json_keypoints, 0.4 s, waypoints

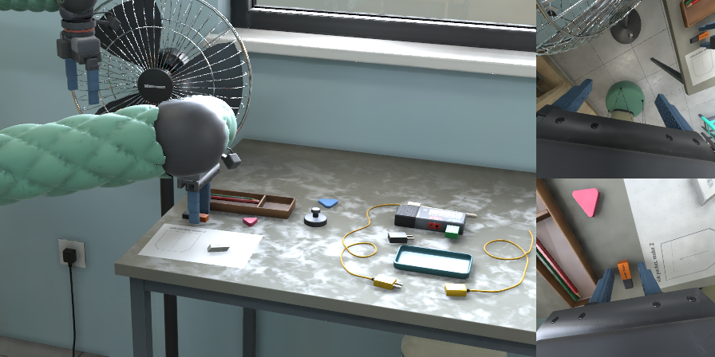R 776 -95 17, 0 0 -100, -78 -62 0, 42. L 626 139 240, 0 0 -100, 0 -100 0, 110. Camera -4 -1600 776, 49 79 -37, 85 -53 1
{"right": {"points": [775.6, -94.9, 137.2, 800.3, -75.5, 17.3, 751.5, -114.3, 17.1]}, "left": {"points": [626.7, 139.1, 359.6, 626.5, 74.2, 239.5, 626.3, 204.2, 239.7]}}

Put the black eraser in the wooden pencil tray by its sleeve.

{"right": {"points": [776.2, -93.5, 135.5, 784.2, -87.6, 15.5, 768.5, -100.2, 15.5]}, "left": {"points": [626.7, 138.9, 359.2, 626.4, 74.3, 239.0, 626.3, 204.3, 239.4]}}
